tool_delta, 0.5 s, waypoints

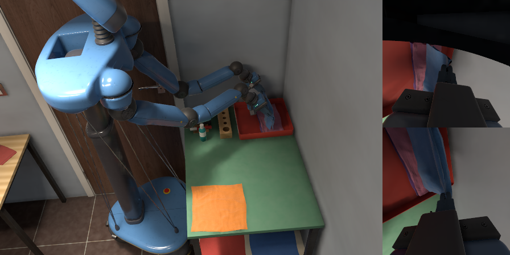R 271 1284 1395, 64 77 2, 77 -64 3, 2. L 265 1283 1584, 65 76 2, 76 -65 2, 3. Base. Camera 2217, -8 69 72, 99 11 0

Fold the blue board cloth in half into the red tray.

R499500500500500500499 L500500500500500500498 B500500500
